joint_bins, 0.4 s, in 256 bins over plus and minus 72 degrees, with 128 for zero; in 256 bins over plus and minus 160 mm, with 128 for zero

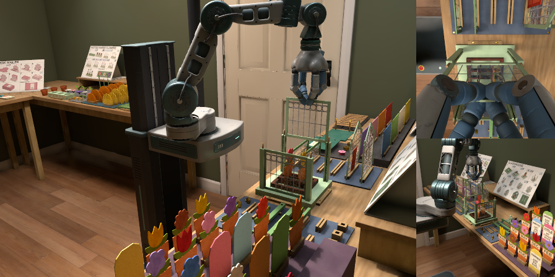R joints 68 -107 20 78 1 82 82, 444 103 288, 0 0 -100, 71 -70 0, 3, tips 0 -11 156, 11 0 156, 0 10 157, -10 0 157. Torso joints 592. Base. Camera 868 -980 552, -58 75 -32, 80 60 -4

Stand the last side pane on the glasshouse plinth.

131 126 130 134 127 119 128 0 127 128 128 128 128 128 128 128 128 128 128 128 128 128 128 128
